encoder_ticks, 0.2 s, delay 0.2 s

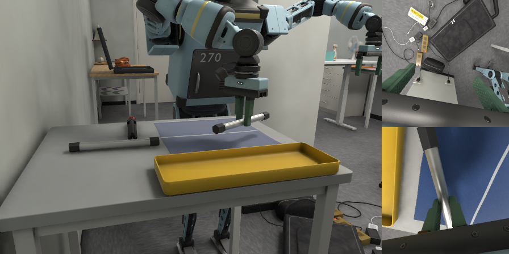R joints 127 19 -125 76 -68 66 -67, 582 -147 66, 1 -1 -100, -91 -42 0, 18. L joints 48 120 -49 100 115 -68 -14, 276 647 149, -1 0 -100, 0 -100 0, 110. Torso joints 446. Base. Camera 1275 -542 275, -91 31 -28, 33 95 1
3492,2262,626,2908,1278,2799,1284,18,2589,3413,1488,3185,3357,1272,1887,110,446,0,0,2048

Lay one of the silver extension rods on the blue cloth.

3489,2299,625,2888,1276,2809,1421,0,2590,3414,1488,3185,3357,1272,1888,110,446,0,0,2048
